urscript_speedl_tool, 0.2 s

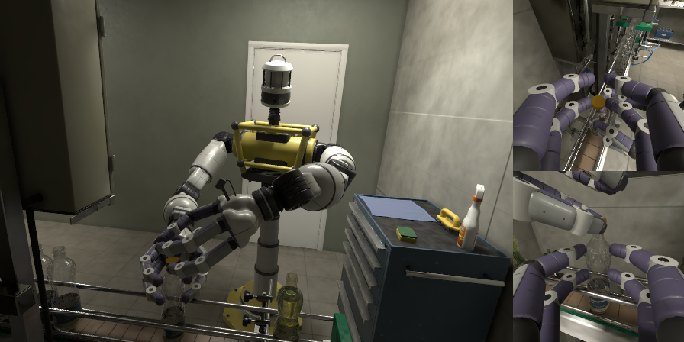R -188 474 607, 19 9 -98, -98 0 -19, 44, tips 30 -35 233, 29 34 233, -29 30 233, -29 -31 234. L -188 364 594, -87 44 -22, -24 0 97, 16, tips 29 22 233, 29 -20 232, -29 -26 234, -29 27 234. Camera 632, 1 25 97, 100 -6 0

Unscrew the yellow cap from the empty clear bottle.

speedl(in_tool([0.000, -0.001, 0.000, 0.00, 0.00, 0.00]), a=5) # right
rq_move(218) # right
set_thumb([0.000, 0.000, 0.000]) # right
set_index([0.000, 0.000, 0.000]) # right
set_middle([0.000, 0.000, 0.000]) # right
set_ring([0.000, 0.000, 0.000]) # right
speedl(in_tool([0.000, 0.000, -0.001, 0.00, 0.00, 0.00]), a=5) # left
rq_move(255) # left
set_thumb([0.000, -0.024, -0.010]) # left
set_index([0.000, 0.034, -0.014]) # left
set_middle([0.000, 0.034, -0.014]) # left
set_ring([0.000, -0.035, -0.016]) # left
